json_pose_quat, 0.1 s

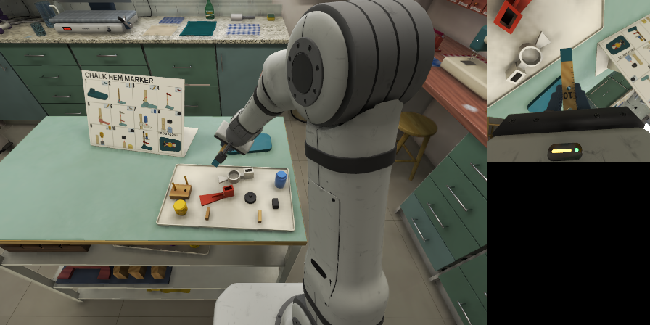R 576 206 135, 53 28 -80, 28 83 48, 23. Base. Camera 3 150 667, 68 0 -73, 0 -100 0
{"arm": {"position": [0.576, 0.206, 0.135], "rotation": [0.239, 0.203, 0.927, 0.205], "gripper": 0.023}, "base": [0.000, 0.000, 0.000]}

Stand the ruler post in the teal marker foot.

{"arm": {"position": [0.617, 0.200, 0.144], "rotation": [0.307, 0.170, 0.920, 0.175], "gripper": 0.000}}
